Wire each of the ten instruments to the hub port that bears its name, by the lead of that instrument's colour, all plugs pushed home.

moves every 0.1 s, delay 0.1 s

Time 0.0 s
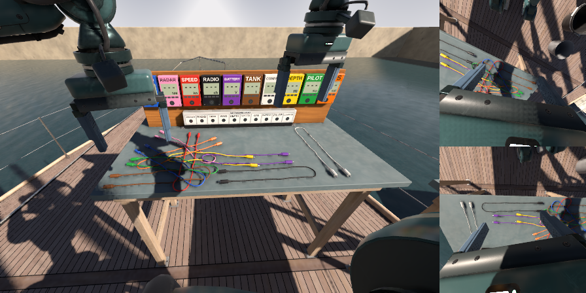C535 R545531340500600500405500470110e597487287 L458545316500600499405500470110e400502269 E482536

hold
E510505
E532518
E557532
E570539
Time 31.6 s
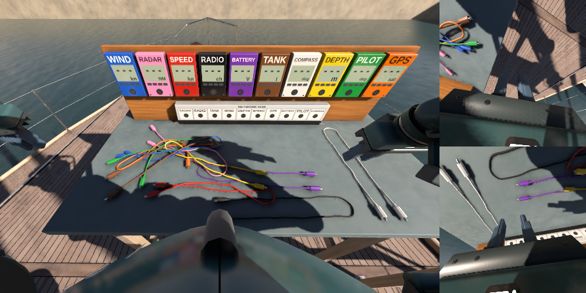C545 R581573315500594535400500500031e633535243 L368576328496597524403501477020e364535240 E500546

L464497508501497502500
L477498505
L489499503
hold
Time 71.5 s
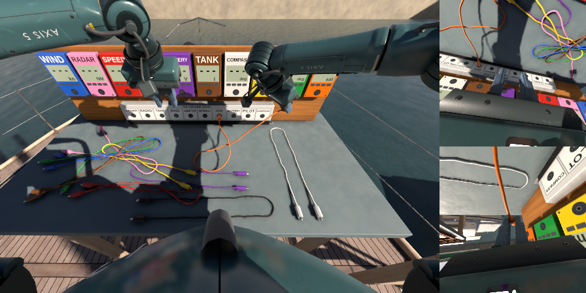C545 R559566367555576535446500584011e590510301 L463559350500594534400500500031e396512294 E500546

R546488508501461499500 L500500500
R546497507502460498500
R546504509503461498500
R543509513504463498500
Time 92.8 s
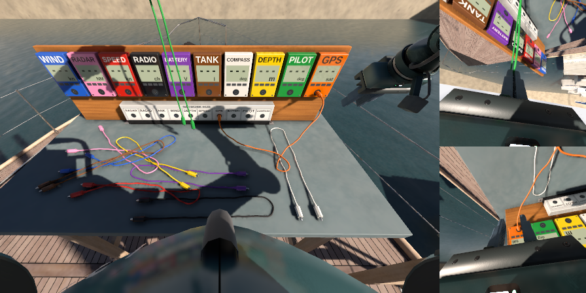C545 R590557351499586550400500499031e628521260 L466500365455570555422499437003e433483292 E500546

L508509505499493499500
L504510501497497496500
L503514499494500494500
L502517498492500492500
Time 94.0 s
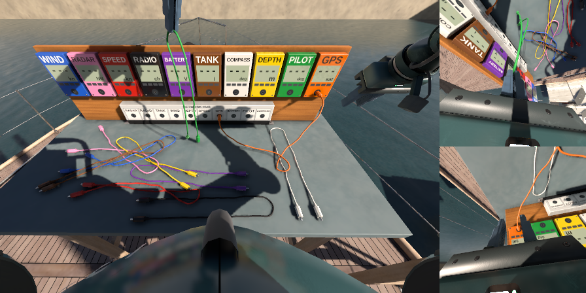C545 R591557351499586550400500499031e628521260 L471520364476593526426500432003e434491298 E500546

L504516496492500492500
L508511491495500495500
L514506485
L527506471
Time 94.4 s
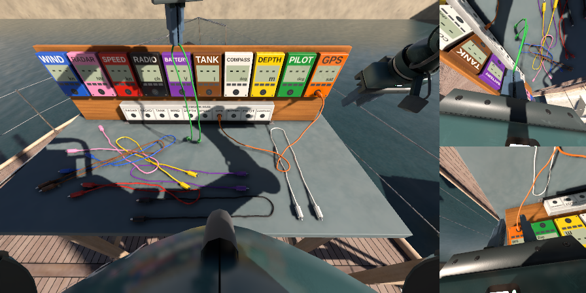C545 R591557351499586550400500499031e629521259 L475525360483597519426500432003e432493300 E500546

L538510459499500499500
L544516453498500498500
L545521452497500498500
L545526452497500497500e513498500
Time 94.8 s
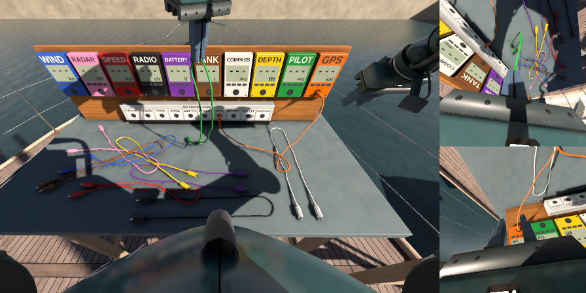C545 R591557351499586550400500499031e628521260 L491531342484597517426500432003e434492299 E500546

L544530453496500497500
L541534455496500496500
L540538456496500496500
L539542459496500496500
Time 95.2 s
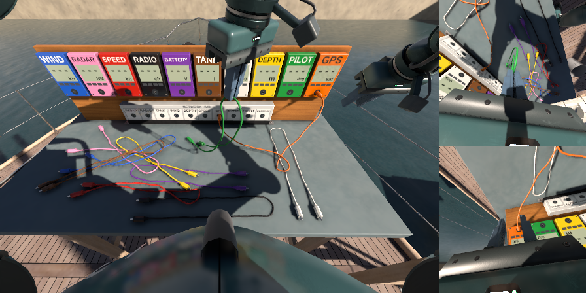C545 R591557351499586550400500499031e628521260 L508545323489599512426500432003e441493301 E500546

L537546461495500496500
L534550464495500496500
L532552466495500495500
L530555468496501495500
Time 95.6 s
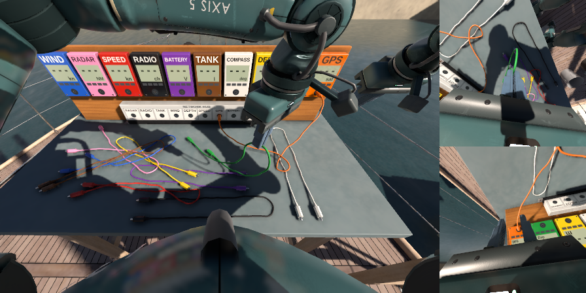C545 R591557351499586550400500499031e628521260 L523565308494600506426500432003e451501304 E500546

L527558470496501496500
L524560474497500497500
L521560478497500497500
L516555483
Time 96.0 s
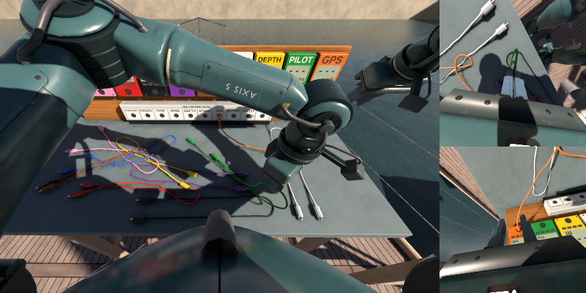C545 R590557351499586550400500499031e628521260 L533589296498600501426499433003e462514307 E500546

L512547488499500498500
L507533493
L504520496
L501509499
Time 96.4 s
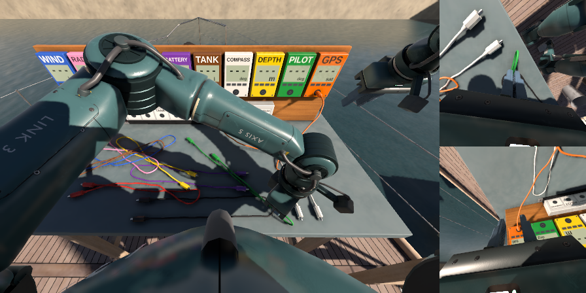C545 R591557351499586550400500499031e628521260 L537604292500600500426500433003e468522307 E500546

hold
hold
L500500500
hold
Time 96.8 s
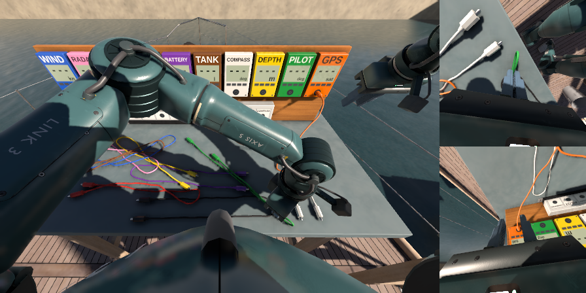C545 R591557351499586550400500499031e628521260 L537605292500600500426500433003e468522307 E500546

L500500500500500500528
hold
hold
hold
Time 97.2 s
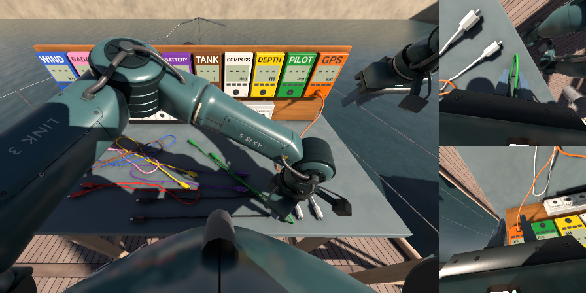C545 R591557351499586550400500499031e628521260 L537605292500600500426500433027e468522307 E500546

hold
hold
L500499500
L500494500
L500486500
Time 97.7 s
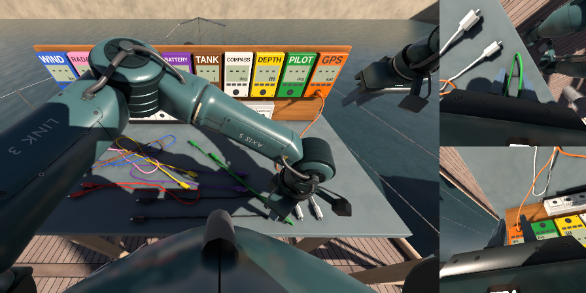C545 R591557351499586550400500499031e628521260 L537605292500600500426500433031e468522307 E500546

L500473500
L501463499
L500462500
L500467500
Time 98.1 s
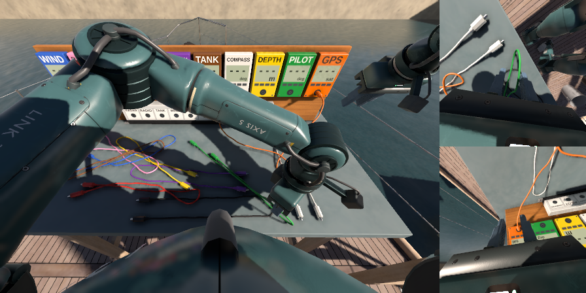C545 R591557351499586550400500499031e628521260 L537593292500600500426500433031e465515307 E500546

L500476500
L500485500
L500494500
hold
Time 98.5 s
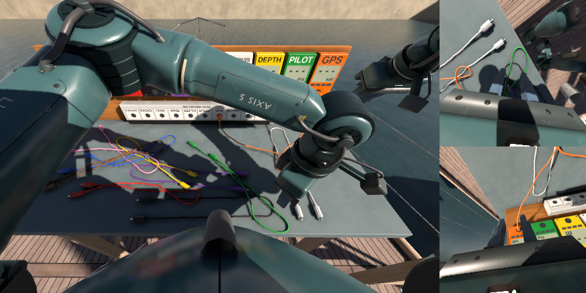C545 R591557351499586550400500499031e628521260 L537584292500600500426500433031e464512306 E500546

hold
L500500500
L499500501
L493499507501500501500
L485499515502500502500
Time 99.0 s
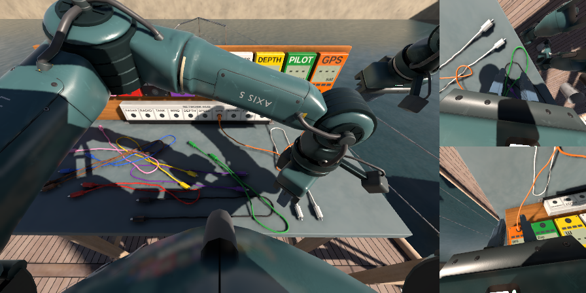C545 R591557351499586550400500499031e628521260 L536584293500600500426500433031e463512306 E500546

L471499529503499503500
L459500541505499505500
L451500549506500506500
L449500551506500506500
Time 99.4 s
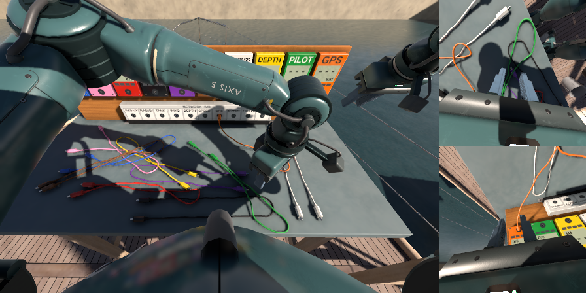C545 R591557351499586550400500499031e628521260 L521583309494600507426500432031e451510308 E500546

L448502552506499506500
L448503551507499506500e466496499
L448505551507499506500e469497498
L449506551507499506500
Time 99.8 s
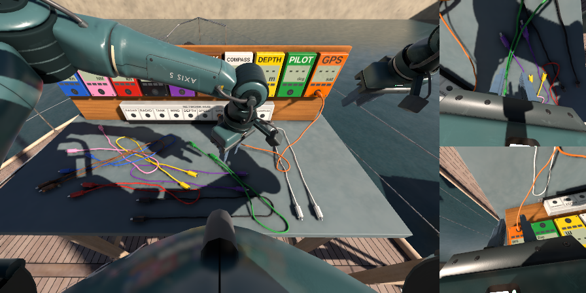C545 R591557351499586550400500499031e628521260 L499585330486598516427500431031e436509308 E500546

L449509551506499507500
L451511550506500506500
L456512544505500505500
L464511535505500505500
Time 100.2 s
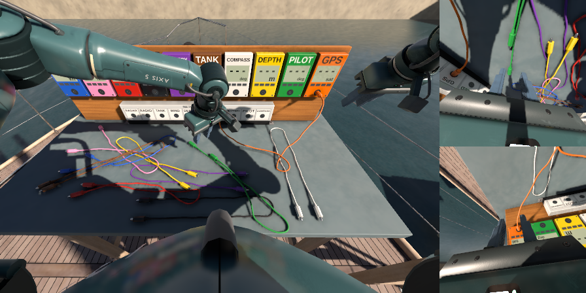C545 R591557351499586550400500499031e628521260 L479589350478595523428500431031e426512308 E500546

L476509524
L486505515502499502500
L493503507
L498501502501500501500
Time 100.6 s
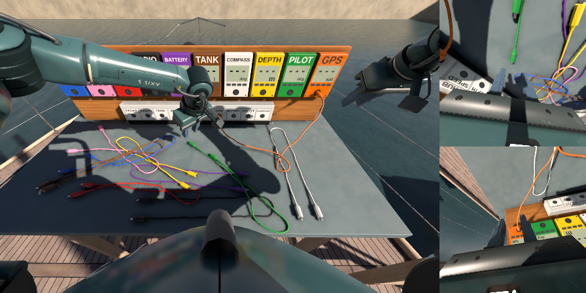C545 R591557351499586550400500499031e629521260 L472592357474593526428500430031e424515308 E500546

hold
hold
hold
L502510500505498505500
L503521500510495510500
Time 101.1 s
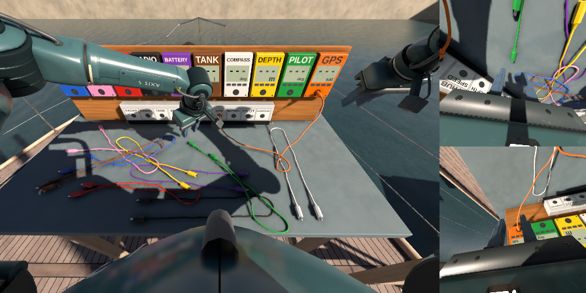C545 R591557351499586550400500499031e628521260 L472592358473593527428500430031e426515309 E500546

L503527499513495513500
L502526500514496514500
L502523500512498513500
L501518501510499510500
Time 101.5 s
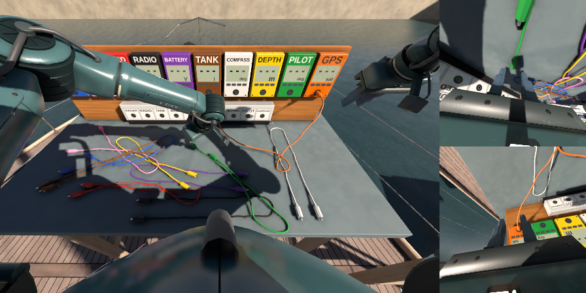C545 R591557351499586550400500499031e628521260 L473603357455580541433500426031e439520312 E500546

L500512500507499507500e512516503
L499508500504499504469e504513502
L500504500501500502500e502507501
L501504501e500502500
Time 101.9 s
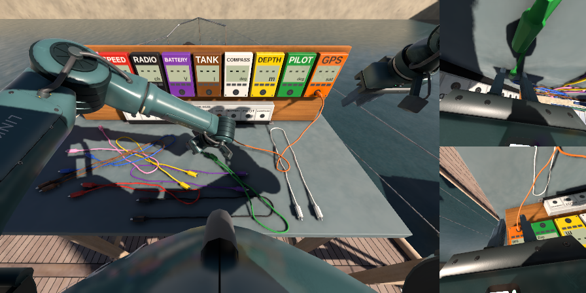C545 R591557351499586550400500499031e628521260 L473607358447571547434500425022e443524313 E500546

Le499502500
hold
hold
hold
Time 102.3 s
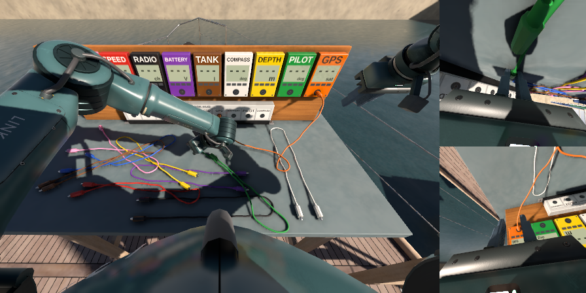C545 R591556351499586550400500499031e628521260 L473607358447571547434499425013e443524313 E500546

hold
L501495501
L503485501499502498500
L510466503498505497500
L520454505496509496500
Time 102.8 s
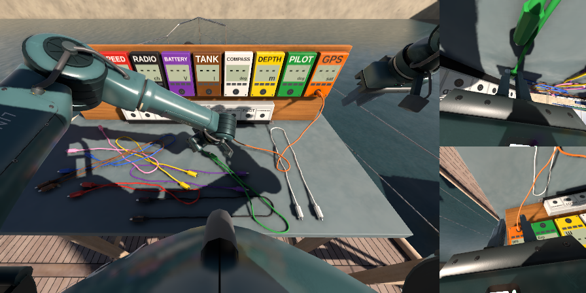C545 R591557351499586550400500499031e628521260 L475600358450573548431500428013e441520312 E500546

L533453510495514496500
L545462513495518496500
L554473513496522497500
L557484512497525498500
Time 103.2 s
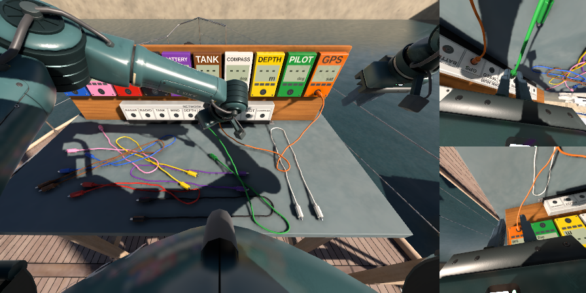C545 R591556351499586550400500499031e628521260 L495583363469579553413500450013e444513310 E500546

L559496510500526500500
L560506510504526501500
L558516512507525502500
L552523516508523502500
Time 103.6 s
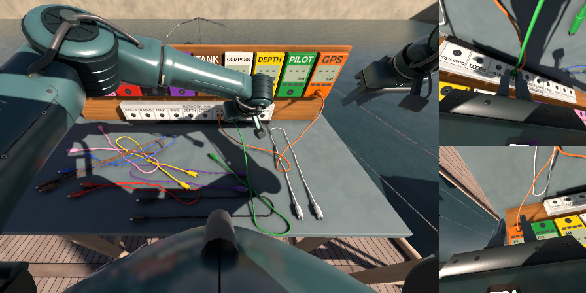C545 R590557351499586550400500499031e628521260 L516585367487576564402500480013e456517310 E500546

L540526521507518501500
L526525524505513500500
L512519521503508500500e507525502
L503513515502504500500e500522503
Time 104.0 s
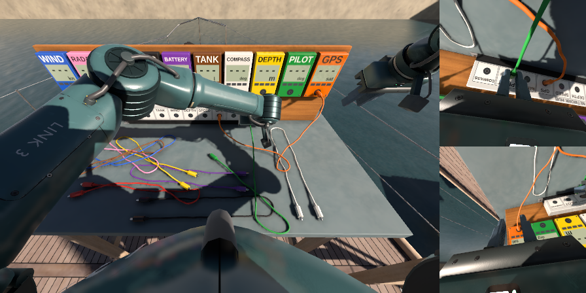C545 R590557351499586550400500499031e628521260 L528595376499571570400499500013e464527309 E500546

L499507508e499512502
hold
hold
hold
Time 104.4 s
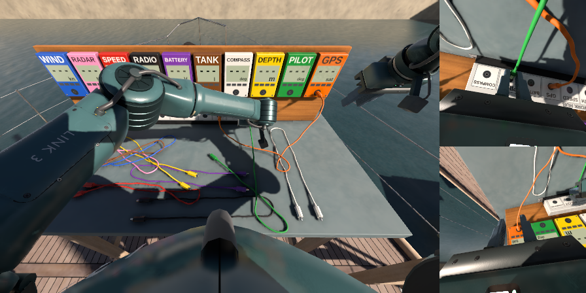C545 R591557351499586550400500499031e628521260 L528597378500570571400500501013e464531310 E500546

hold
L500500503
L501499507
L501499508
L501500507
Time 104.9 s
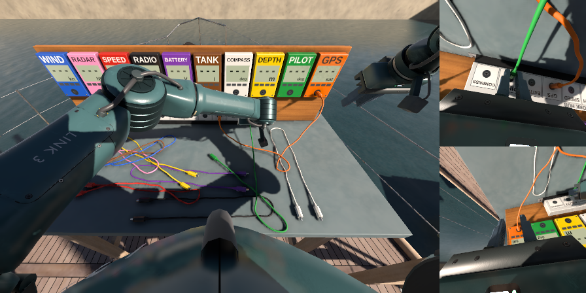C545 R591557351499586550400500499031e628521260 L529596380500571571400500501013e465531310 E500546

L500500507
L500500508
L500499509
L500499508
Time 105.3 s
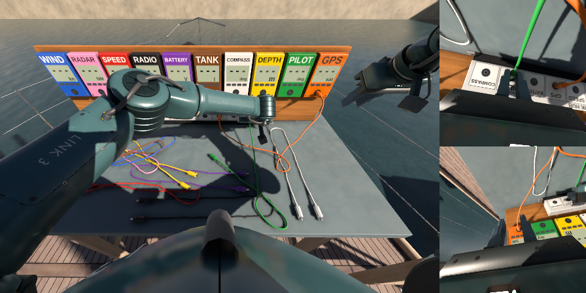C545 R591557351499586550400500499031e628521260 L529596383500571571400500501013e466533309 E500546

L499500506
L499500504
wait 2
L499499506
L499499509
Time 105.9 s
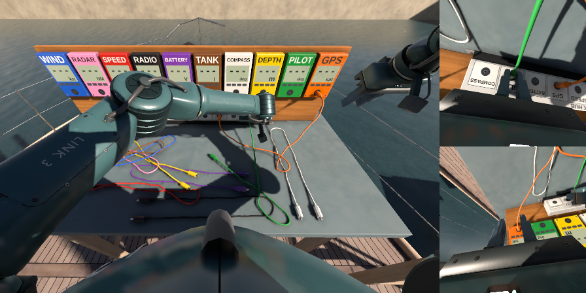C545 R591557351499586550400500499031e629521260 L529596384500571570400500501013e467534309 E500546

L499499511
L499499513
hold
hold
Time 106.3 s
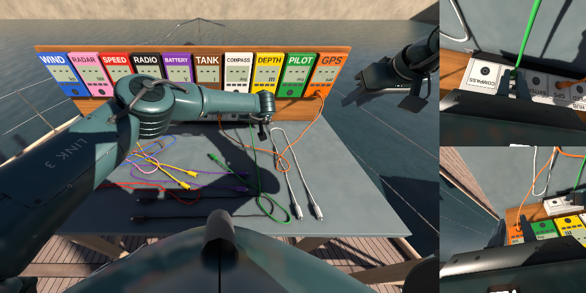C545 R591557351499586551400500499031e629521260 L529596386500572570400499501013e468535309 E500546

hold
L499500505
L499501501502500499518
hold
L499501500
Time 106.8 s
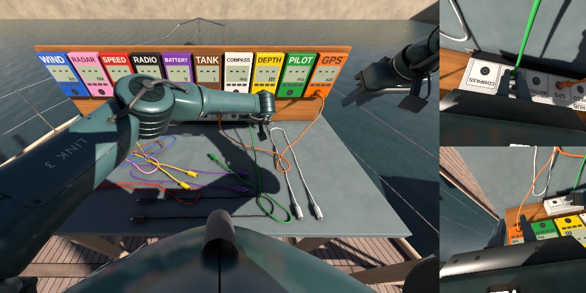C545 R590557351499586550400500499031e628521260 L528596385501571570400500501019e467534309 E500546

hold
L500498499
L500491497
R499500500 L498483491499498500500
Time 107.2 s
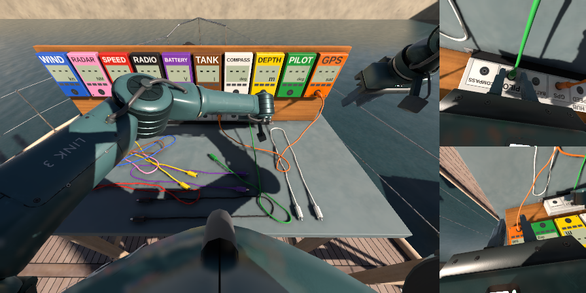C545 R591557351499586550400500499031e628521260 L528596385501571571400500501031e466533309 E500546

R491503499498498500500 L486474480496493500500
R480507498497495499500 L471471471493487499500
R462513497495491499500 L454477470489482499500
R447517496493488499500e486486526 L442487472486478498500
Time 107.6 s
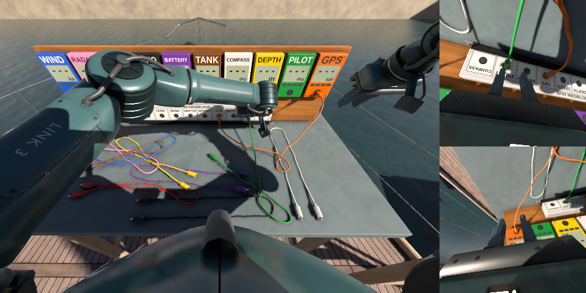C545 R585559350498588548400500494031e627520264 L521586376493575566401501489031e456522311 E500546

R437521496492486499500e480484534 L436494475485477496500
R434522495493484499500e477486536 L435496476486477495500
R433522494494484500500e474490537 L434497476487478495500
R434522493496484500500e471492537 L434499476488478494500
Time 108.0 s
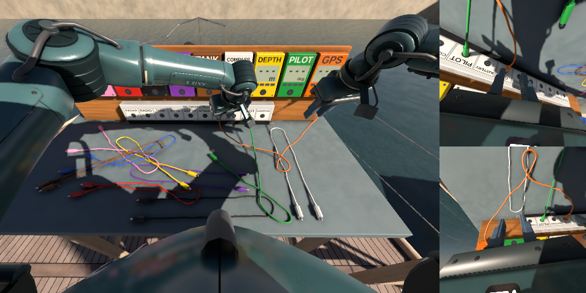C545 R556568348489593536404500471031e617514278 L492582365479588543411500455031e436517311 E500546

R434522494497484499500e467495538 L434499475490477494500
R433522494498484499500e463498538 L434499474491476494500
R433522494498484500500e460501537 L435500473492476494500
R434522494499484501500e458503534 L435500473494477494500
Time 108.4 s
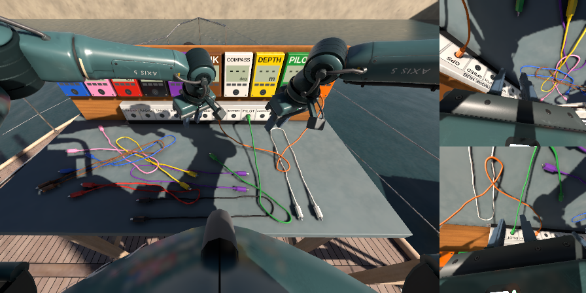C545 R529578345484594529413500451031e602512294 L465582354476594524430501429031e413515305 E500546

R434522494501484501500 L435501472495477495500
R436521494502485502500 L435502471496477495500
R443519495502487502500 L436502471497477496500
R453515496502489502500 L436502470498477497500e455505460
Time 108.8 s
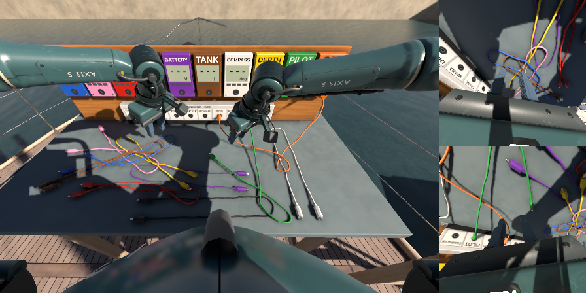C545 R506586343477594526424500435031e584516306 L442582344477597513453501412031e391517292 E500546

R468510497501492502500 L437503470499477499500
R480506498501495502500 L437504470499477499500
R491503499 L437505470499478500500
L437506470499479501500
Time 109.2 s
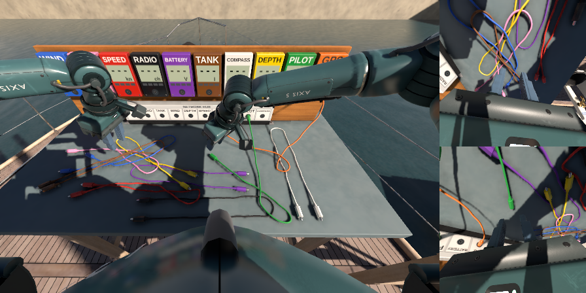C545 R493590342473593526431500427031e577519309 L415583332477597504484500401031e375522273 E500546

L437507470500479502500
L437507471500479503500
L438508471499479504500
L440509472498480505500
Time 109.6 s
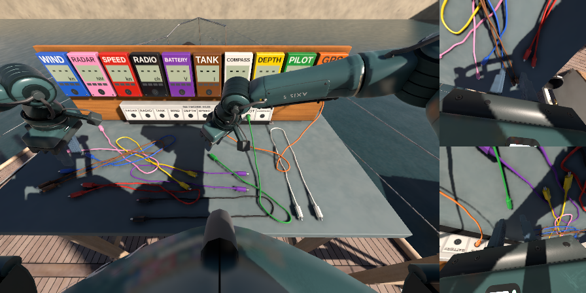C545 R493590342473593526431500427031e577519309 L389586320474597497514500401031e366530254 E500546

L447511475498482506500
L457511479498485506500
L471509486498489506500
L484507493498493505500
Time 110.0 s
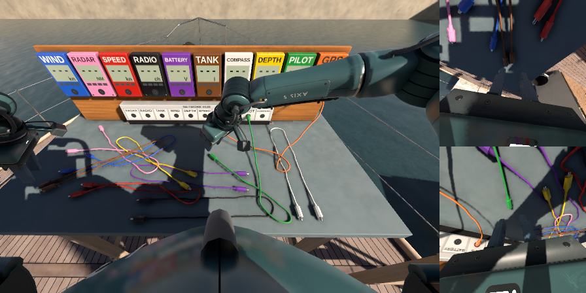C545 R493590342473593526431500427031e577519309 L369590310469594487538500407031e364535244 E500546

L494504498
L498502500499499502500
hold
L500500500500500500500
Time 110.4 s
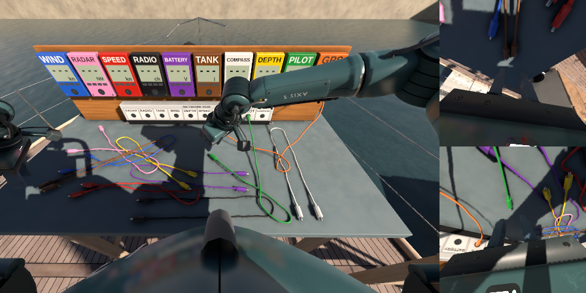C545 R493590342473593526431500428031e577519309 L366592309466593484542500409031e364535245 E500546

R500502501501500501500
R501510502505502505500
R502520503510503510500
R503526502513503513500
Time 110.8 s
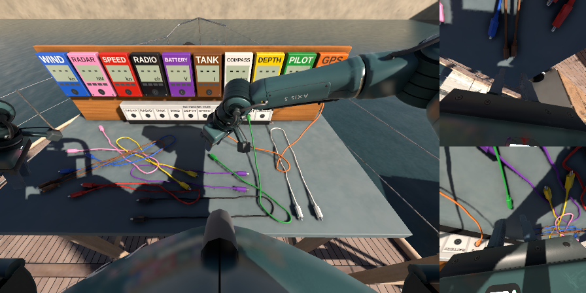C545 R493593343469590531430500429031e580522309 L366592309466593484542500409031e364535245 E500546

R502526501514503514500
R501523501513502513500
R500518501510501510500
R500512501507501507500e510523496 Le501500500
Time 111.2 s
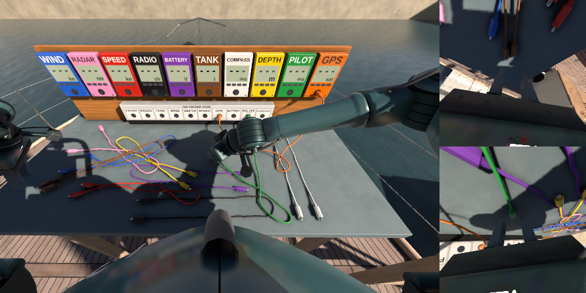C545 R494603344455576547428500431031e588535307 L366592309466593484542500409031e364535245 E500546

R500507500505501504469
R500503500503500502500
hold
hold
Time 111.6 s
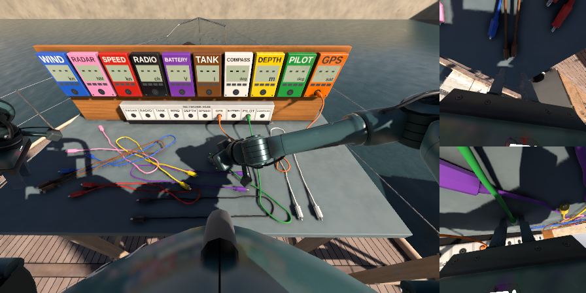C545 R494605344451571552427500431017e589539306 L366592309466593484542500409031e364535245 E500546

hold
hold
hold
hold
R501491501
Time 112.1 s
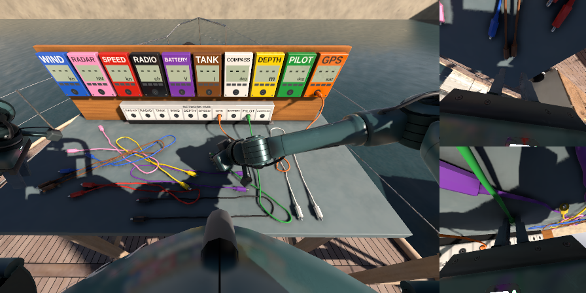C545 R494605344451571551427500431013e589539306 L366592309466593484542500409031e364535245 E500546

R503479502499501499500
R510460506498504498500
R519446511497506497500
R529440516496508497500
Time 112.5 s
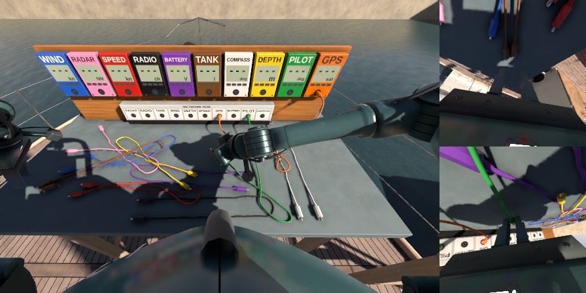C545 R497594345454572552425500434013e592527304 L366592309466593484542500409031e364535245 E500546

R536441519496510497500
R544447523497513497500
R549453526497515497500
R555464528497516498500
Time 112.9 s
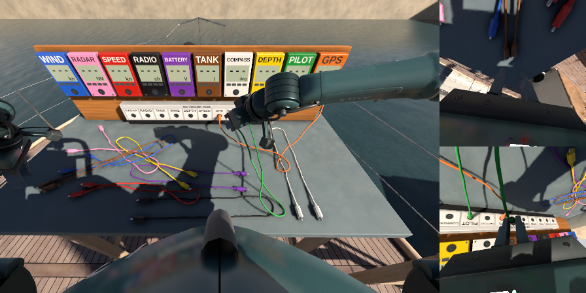C545 R512571353465576555416500446013e600512295 L366592309466593484542500409031e364535245 E500546

R560474530498518499500e520492480
R565487529501520500500e521498480
R567496527503521500500e521504481
R568504525505521501500e521510482
